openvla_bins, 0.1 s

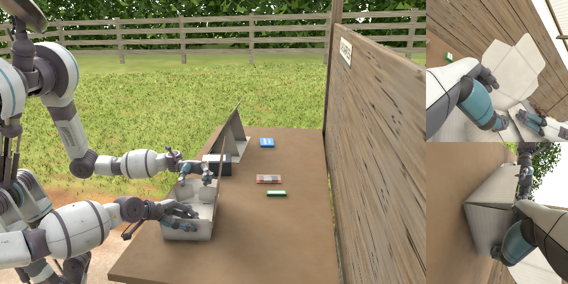R -71 290 1249, 88 47 10, 9 -36 93, 22, tips 19 38 152, 28 86 155, 6 75 152. L -79 162 1473, -3 50 -87, -97 18 13, 71, tips 21 -12 153, 30 -103 155, 6 -104 154. Base. Camera 758, -3 -94 -34

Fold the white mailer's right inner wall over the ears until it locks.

128 128 128 128 128 128 15 128 128 128 128 128 128 128 128 128 128 130 128 127 130 122 140 128 127 128 128 130 128 128 129 128 128 128 128
